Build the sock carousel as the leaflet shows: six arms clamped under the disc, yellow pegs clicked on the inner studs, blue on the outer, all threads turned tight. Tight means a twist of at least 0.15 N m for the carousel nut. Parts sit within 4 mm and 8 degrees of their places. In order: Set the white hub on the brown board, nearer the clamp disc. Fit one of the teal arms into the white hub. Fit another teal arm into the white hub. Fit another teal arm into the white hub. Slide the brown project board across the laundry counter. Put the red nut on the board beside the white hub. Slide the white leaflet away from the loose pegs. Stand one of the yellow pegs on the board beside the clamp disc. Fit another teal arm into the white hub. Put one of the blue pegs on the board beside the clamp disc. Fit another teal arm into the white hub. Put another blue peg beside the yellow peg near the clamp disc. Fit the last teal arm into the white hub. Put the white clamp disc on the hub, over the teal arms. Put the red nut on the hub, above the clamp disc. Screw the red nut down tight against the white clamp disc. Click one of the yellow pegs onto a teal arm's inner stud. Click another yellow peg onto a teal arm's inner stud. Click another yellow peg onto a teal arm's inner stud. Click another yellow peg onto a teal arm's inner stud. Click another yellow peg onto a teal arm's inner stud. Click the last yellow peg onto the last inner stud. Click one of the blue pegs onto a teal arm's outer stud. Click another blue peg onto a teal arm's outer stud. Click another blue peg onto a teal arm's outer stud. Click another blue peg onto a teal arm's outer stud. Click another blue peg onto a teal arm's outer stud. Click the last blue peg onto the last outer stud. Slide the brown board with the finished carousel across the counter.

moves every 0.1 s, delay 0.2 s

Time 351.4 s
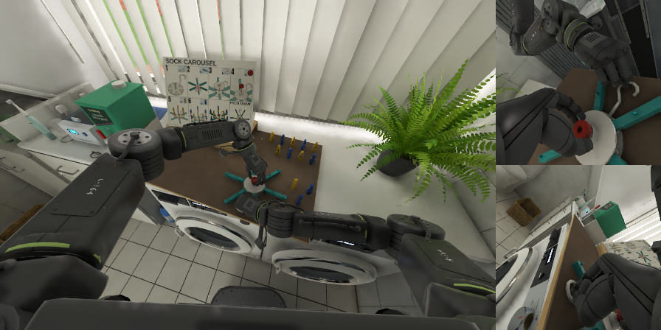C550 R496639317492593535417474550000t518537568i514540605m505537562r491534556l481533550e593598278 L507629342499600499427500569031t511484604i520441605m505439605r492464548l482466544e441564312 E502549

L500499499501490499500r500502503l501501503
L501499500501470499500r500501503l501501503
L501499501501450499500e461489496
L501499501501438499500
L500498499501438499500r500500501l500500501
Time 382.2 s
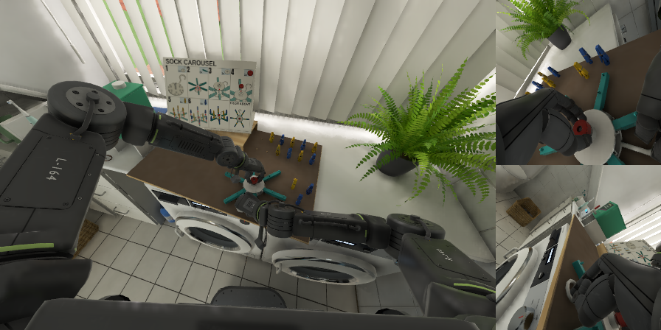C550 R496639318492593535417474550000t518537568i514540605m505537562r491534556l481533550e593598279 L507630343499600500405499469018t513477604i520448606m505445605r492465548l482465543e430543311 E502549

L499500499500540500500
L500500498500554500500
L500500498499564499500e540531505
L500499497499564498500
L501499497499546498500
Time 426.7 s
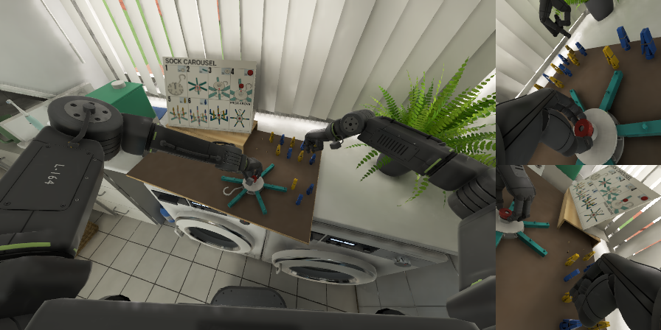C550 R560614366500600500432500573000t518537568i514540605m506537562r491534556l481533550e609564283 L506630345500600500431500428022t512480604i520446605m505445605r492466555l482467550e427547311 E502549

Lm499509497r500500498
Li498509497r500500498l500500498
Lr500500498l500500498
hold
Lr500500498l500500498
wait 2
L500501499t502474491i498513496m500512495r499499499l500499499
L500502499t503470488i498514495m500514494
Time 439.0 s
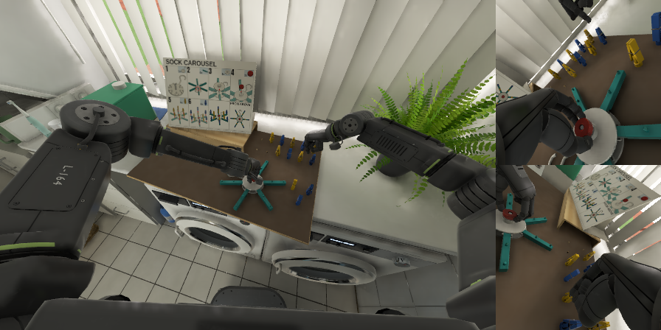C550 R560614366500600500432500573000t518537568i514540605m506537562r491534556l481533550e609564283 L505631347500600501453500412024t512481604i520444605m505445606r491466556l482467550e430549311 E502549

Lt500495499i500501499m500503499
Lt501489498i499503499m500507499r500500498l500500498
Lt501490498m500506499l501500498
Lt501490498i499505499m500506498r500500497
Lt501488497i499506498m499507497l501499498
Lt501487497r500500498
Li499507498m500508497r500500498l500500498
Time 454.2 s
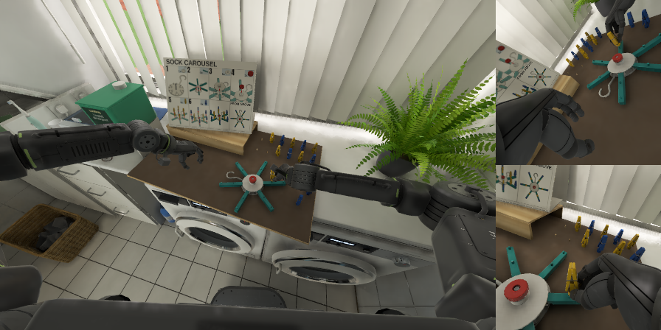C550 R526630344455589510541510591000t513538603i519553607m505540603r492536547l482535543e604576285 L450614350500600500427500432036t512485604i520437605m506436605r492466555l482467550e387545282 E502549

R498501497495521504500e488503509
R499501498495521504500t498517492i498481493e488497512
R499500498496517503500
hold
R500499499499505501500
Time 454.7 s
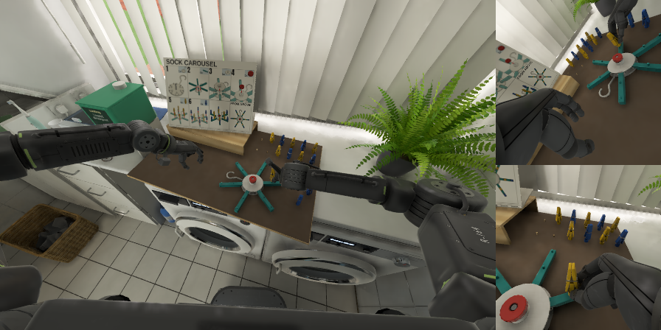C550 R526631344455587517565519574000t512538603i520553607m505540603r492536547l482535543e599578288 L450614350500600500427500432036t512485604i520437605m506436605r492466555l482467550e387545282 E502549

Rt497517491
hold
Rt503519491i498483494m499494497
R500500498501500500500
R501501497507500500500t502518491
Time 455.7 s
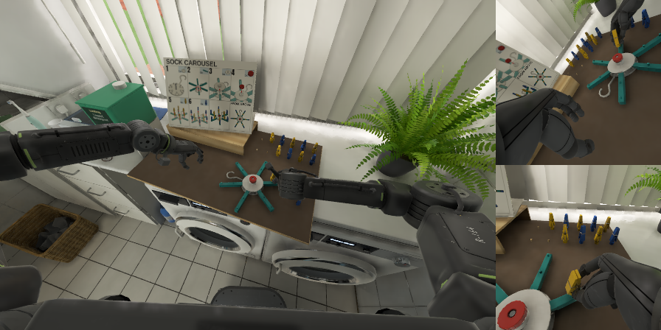C550 R526632344454583531569512571000t510540602i523551606m502540603r492536547l482535543e599579288 L450614350500600500427500432036t512485604i520437605m506436605r492466555l482467550e387545282 E502549

R500506498
R500508499
R500510499
R500511499
R500513499
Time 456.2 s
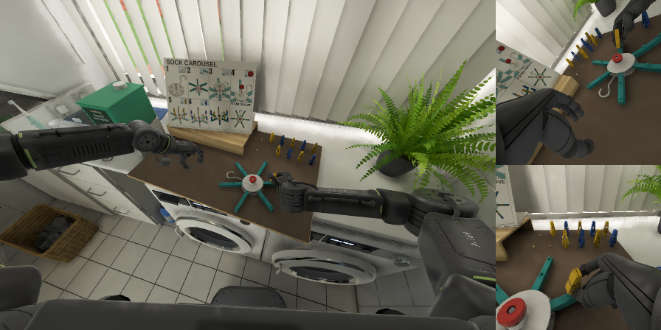C550 R526633344453579540569505572000t511541602i524551606m502540603r492536547l482535543e600583286 L450614351500600500427500432036t512485604i520437605m506436605r492466555l482467550e387545283 E502549

R499499500499500500500t504515492i493483494
hold
hold
hold
hold
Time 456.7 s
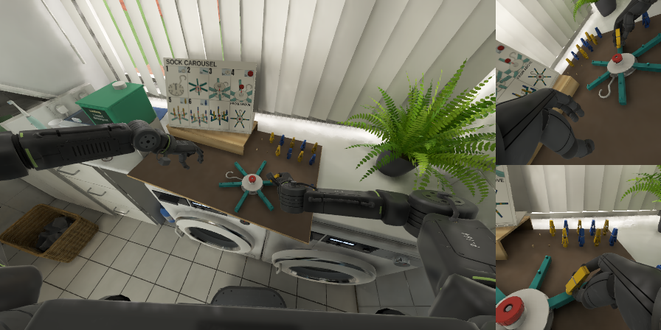C550 R526634344453579540569505572000t511542602i523553607m502539603r492536547l482535543e600583285 L450614351500600500427500432036t512485604i520437605m506436605r492466555l482467550e387545283 E502549

hold
R500499499498499497500t504513494i494483495m502497498
R499498500493499493500t503512495i495484495
R497498501490499490500t503511495i495484495m502498498e486479522
R496498502487500488500t501511495e480461533
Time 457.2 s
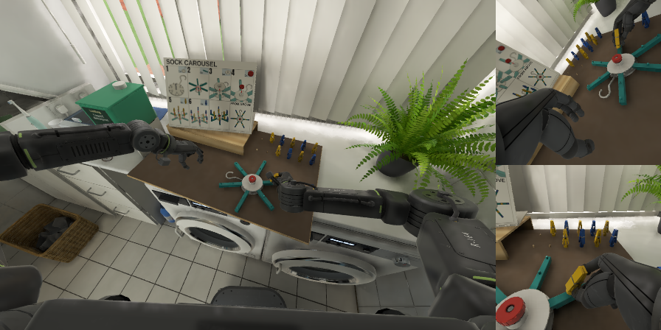C550 R526633344454580538569505572000t512541602i522554607m503539603r492536547l482535543e600583286 L450614350500600500427500432036t512485604i520437605m506436605r492466555l482467550e387545283 E502549

R497498502487500487500t500510495i496484495m500498499e474450537
R498498502486500486500t500509496e473450533
R499498502488500489500i496486495m500499499e475460525
R500500501492501493500t501509496e482473516
R501502500i496487496m500499499e489484509
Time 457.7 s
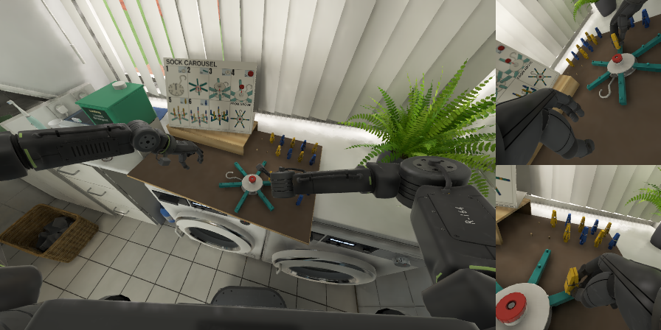C550 R525633344468592524570506572000t513541602i523553607m505539603r492536547l482535543e592569297 L450614350500600500427500432036t512485604i520437605m506436605r492466555l482467550e387545282 E502549

R501504499t500508496e492489506
R501505499e492492505
R501506499e493494504
R500506499e495496503
hold
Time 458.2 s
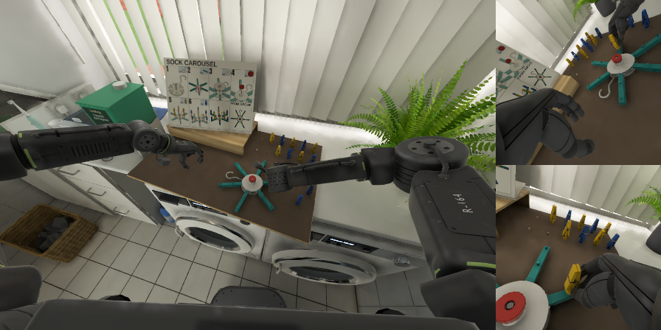C550 R525633345472594519570506571000t513541602i523554607m505539602r492536547l482535543e587561302 L450614350500600500427500432036t512485604i520437605m506436605r492466555l482467550e387545283 E502549

R501500500500500500500
hold
hold
hold
hold
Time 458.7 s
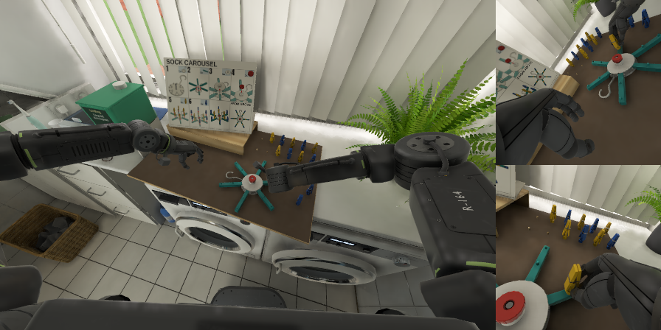C550 R525633344473594519571506571000t513540602i523554607m505539602r492536547l482535543e586559302 L450614351500600500427500432036t512485604i520437605m506436605r492466555l482467550e387545283 E502549

hold
R500500499501500501500t500511495m500499499
R501502498504500504500t500512495i495485495m500498499
R502504498506500506500t500512494
R502506498506500506500
R501507498
R501508499i496484495
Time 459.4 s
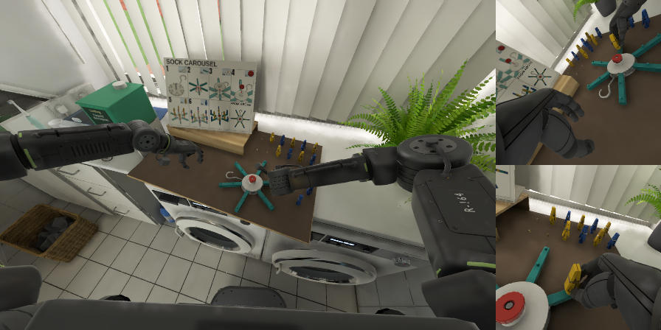C550 R525633344469592523570506571000t513540602i522554607m505539602r492536547l482535543e588560301 L450614350500600500427500432036t512485604i520437605m506436605r492466555l482467550e387545283 E502549

R500509499
R500510499
R499510500t499512495
hold
hold
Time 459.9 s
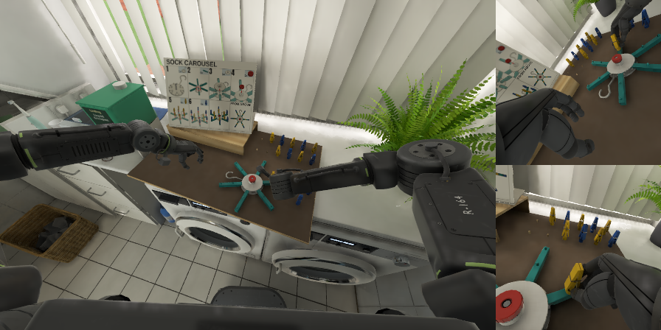C550 R525635344467591526570505571000t513541602i523554607m505539602r492536547l482535543e589562301 L450614351500600500427500432036t512485604i520437605m506436605r492466555l482467550e387545283 E502549

hold
hold
hold
Rt498511495
hold
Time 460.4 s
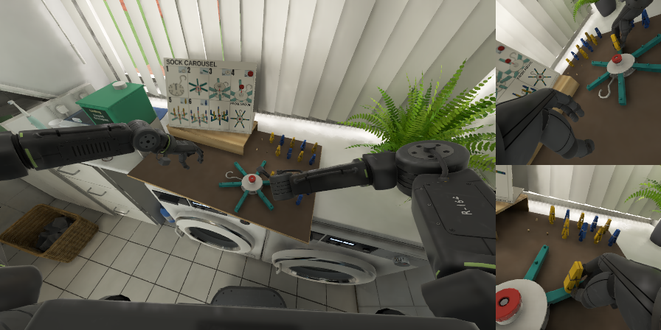C550 R525636344467591526570506571000t513541602i523554607m505539602r492536547l482535543e588562301 L450614351500600500427500432036t512485604i520437605m506436605r492466555l482467550e387545283 E502549

hold
R498501500t499505498i498492498m500499499
R499499500t501500500i500499500m500499500
R499498500t500499500i500501500m500501500
R499497500i499499500
R499497500t499499500i499500500m500502500
Rt499498500i499500499m500502500
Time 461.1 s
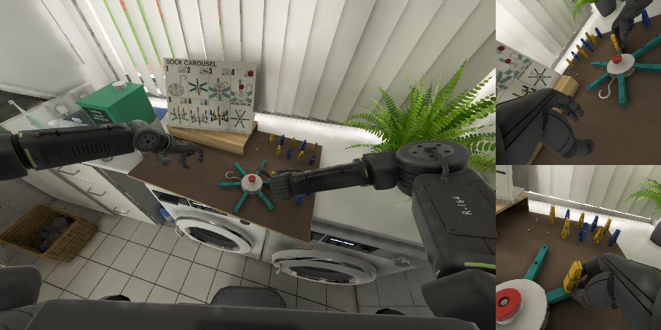C550 R525636344467591525570506571000t514540602i524556608m505539602r492536547l482535543e589562300 L450614351500600500427500432036t512485604i520437605m506436605r492466555l482467550e387545283 E502549

Rt499490501i499504498m500510501r500500501l500500501
Rt499482502i498508497m500514502r500500503l501498502
Rt499479503i498509497m501518503r500498505l500498504
Rt499485501i497504499m501514502r500499503l500499503
Ri498499501m501510502r500498503
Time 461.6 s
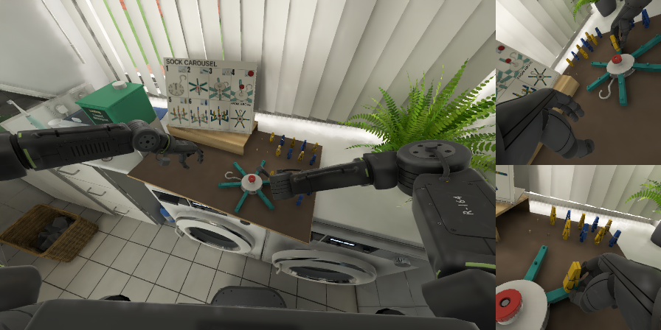C550 R525635344467591525570506571009t513532603i522561606m505548603r492536548l482534544e589562300 L450614350500600500427500432036t512485604i520437605m506436605r492466555l482467550e387545282 E502549

R501500499t500496500i499497501m500509502r500498503l501500501
Rm500509502r500499503l501500501
R501500500500499500500m500510502l500500501
R501498501499496498500i500499500m500510502l500500501
R500496503497491495500m500510502r500500501l500500501
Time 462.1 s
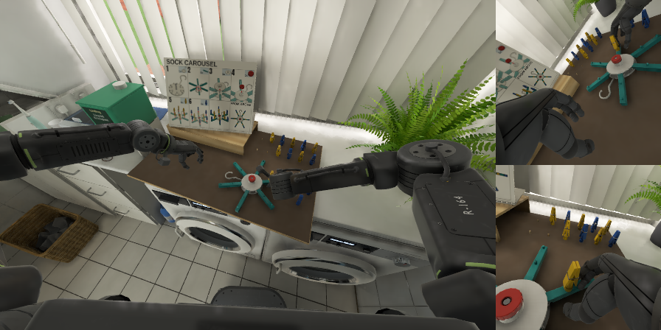C550 R525635344467591525570506571031t513517604i520563605m505558604r492533554l482533547e589562300 L450614350500600500427500432036t512485604i520437605m506436605r492466555l482467550e387545283 E502549

R499495505494482490500l500500501
R497494505492474485500i500498500l500500501
R496494506491468481500l500500501e490474507
R496494506492466478500i500498500m500496500e485472509
R496495505494467478500m500494499
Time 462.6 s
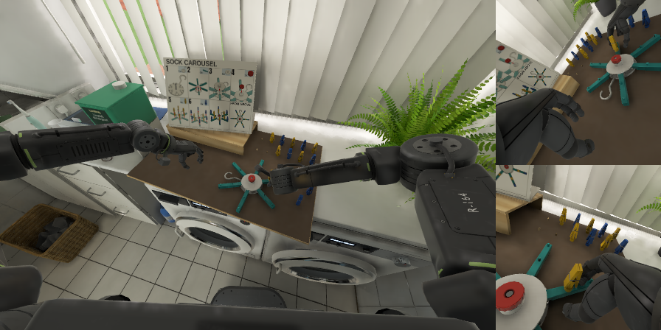C550 R525634345473595515558504582036t513517604i520563606m505568606r492533555l482533549e588558301 L450614350500600500427500432036t512485604i520437605m506436605r492466555l482467550e387545282 E502549

R497496505496471481500
R498497503498480487500
R500498501499489493500i500501500m500499500
hold
hold
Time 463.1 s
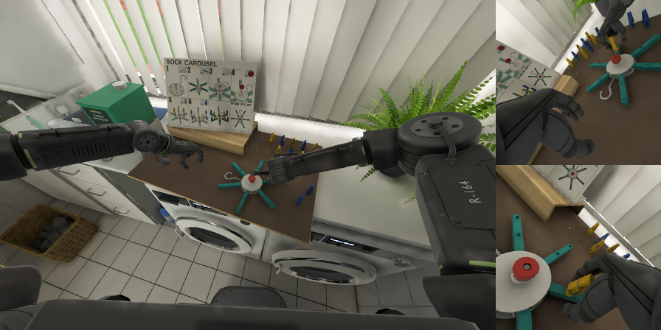C550 R524633347497600500519501598033t513517604i520561606m505563605r492533555l482533549e583549304 L450615350500600500427500432036t512485604i520437605m506436605r492466555l482467550e387545282 E502549

hold
hold
R500497501501498500500t500504500i500494500m500495500
R499495503501496500500
R499495503501496500500t500504500i500494500m500495500
Rt500504500i500494500m500495500
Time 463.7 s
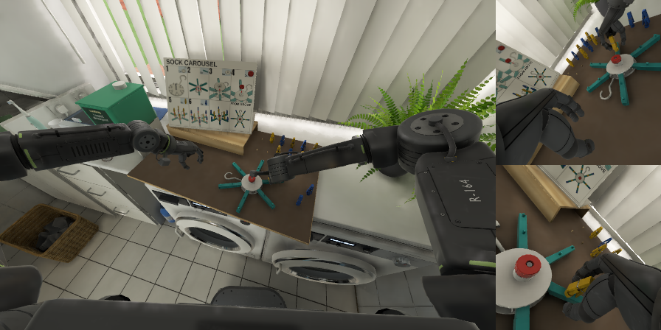C550 R524632347500600500514500599028t513518604i520559606m505560605r492533555l482533549e583549304 L450615350500600500427500432036t512485604i520437605m506436605r492466555l482467550e387545282 E502549

Ri500494500m500495500
Rt500504500i500494500m500495500
Rt500504500i500494500m500495500
Rt500504500i500498499m500495500
Rt500504500m500495500
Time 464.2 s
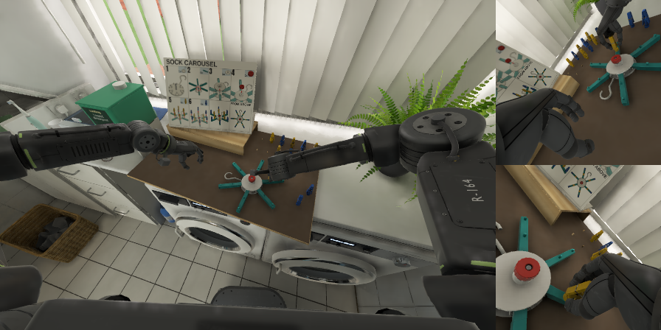C550 R523631348500600501511499599015t513524604i520551606m505552605r492533555l482533549e583548304 L450615350500600500427500432036t512485604i520437605m506436605r492466555l482467550e387545282 E502549

Rt500504500m500495500
Rm500500499
Rt500504499i499498500m500497498
Rt501509497i499495499m500495497r500500498l501500499
Rt501512496i499493498m500492497l501500498
Rt501512496r500500497
Rt501512496i499494498m499492497l500500498
Rr500500498l500500498
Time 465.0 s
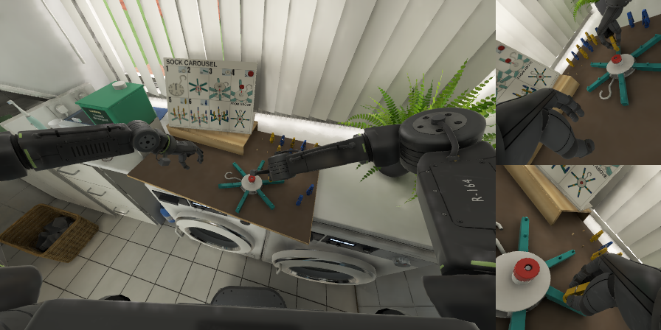C550 R523631348500600501511499599007t513529604i520548605m506548605r492533554l483533548e583548304 L450615350500600500427500432036t512485604i520437605m506436605r492466555l482467550e387545282 E502549

Rr500500498
Rr500500498l500500498
hold
Rt502513496r500500498l500501498
hold
R501499499499496500500t502519493i498491497m499490495r500501498
R501499499498488501500t503522491i498490496m499488494l500501499
R501499500498481502500t503523490i498489495
R501499500498477503500i498488495m500488494r499501499
